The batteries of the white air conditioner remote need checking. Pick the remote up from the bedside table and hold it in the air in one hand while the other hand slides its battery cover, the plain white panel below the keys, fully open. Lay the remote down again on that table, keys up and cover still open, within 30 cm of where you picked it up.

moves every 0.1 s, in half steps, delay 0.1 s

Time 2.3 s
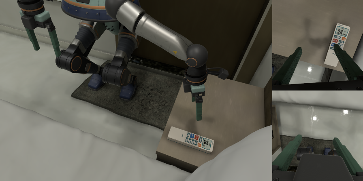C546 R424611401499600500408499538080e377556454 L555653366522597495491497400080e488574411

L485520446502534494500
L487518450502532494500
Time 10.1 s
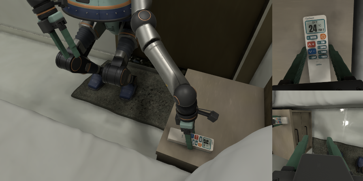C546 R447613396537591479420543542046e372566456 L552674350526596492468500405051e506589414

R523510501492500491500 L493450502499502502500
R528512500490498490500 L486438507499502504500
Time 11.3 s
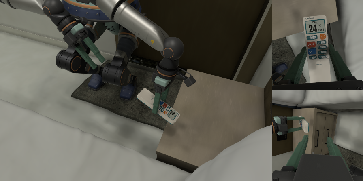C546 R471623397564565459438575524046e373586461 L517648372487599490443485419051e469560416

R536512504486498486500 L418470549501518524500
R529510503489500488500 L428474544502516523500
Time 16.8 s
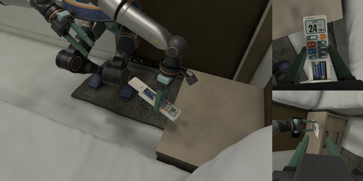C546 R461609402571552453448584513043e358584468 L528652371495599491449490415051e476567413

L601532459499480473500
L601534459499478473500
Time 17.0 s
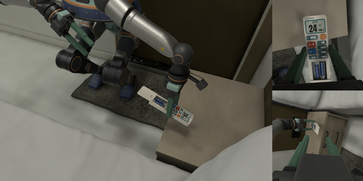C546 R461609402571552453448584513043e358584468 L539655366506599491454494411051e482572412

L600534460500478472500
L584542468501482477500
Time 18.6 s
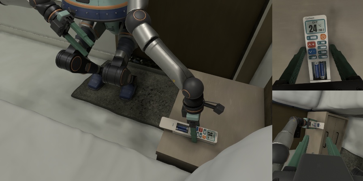C546 R461609402571552453448584513043e358584468 L559675359524597493467501406068e503589414

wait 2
L498494499501500498512
L497482500
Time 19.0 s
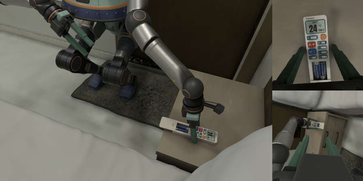C546 R461609402571552453448584514043e358584468 L558675359524597493467501406068e502589414

L496466502500500500500
L493452502
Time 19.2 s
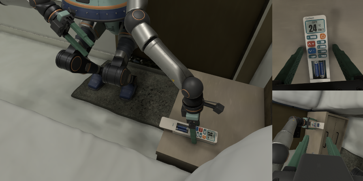C546 R461609402571552453448584514043e358584468 L558673359525597493467502406080e500587413

L492442501
L490434502
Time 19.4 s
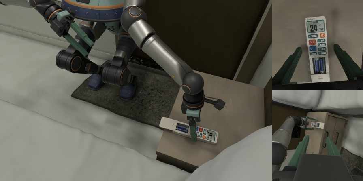C546 R461609402571552453448584514043e358584468 L557667359524597493467501406080e496583412

L489428504
L486424504
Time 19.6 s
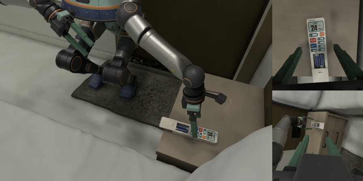C546 R461609402571552453448584514043e358584468 L556660359525597493467501406080e492579411

L487432503
L492448501500498500500
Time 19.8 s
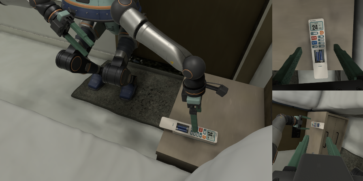C546 R461609402571552453448584513043e358584468 L555651360525597493467501406080e489575411

L496468502
hold
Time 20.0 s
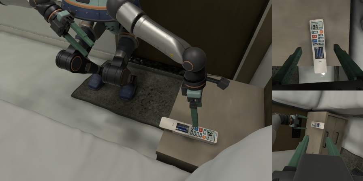C546 R461609402571552453448584513043e358584468 L554646360525597493468501405080e487572410

hold
hold
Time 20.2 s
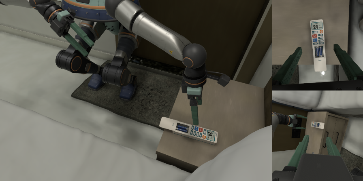C546 R461609402571552453448584513043e358584468 L554646360525597493468501405080e487572410

hold
hold
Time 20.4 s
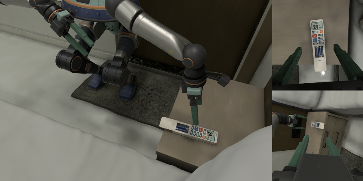C546 R461609402571552453448584513043e358584468 L554646360525597493468502405080e487572410

hold
hold
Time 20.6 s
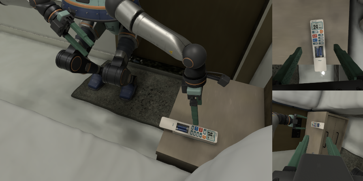C546 R461609402571552453448584513043e358584468 L554646360525597493468502405080e487572410

hold
hold
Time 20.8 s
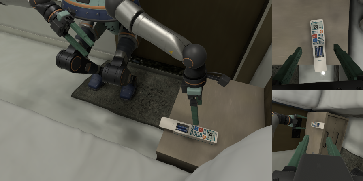C546 R461609402571552453448584514043e358584468 L554646360525597493468502405080e487572410

hold
hold
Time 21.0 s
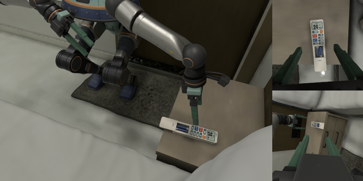C546 R461609402571552453448584514043e358584468 L554646360525597493468502405080e487572410

done
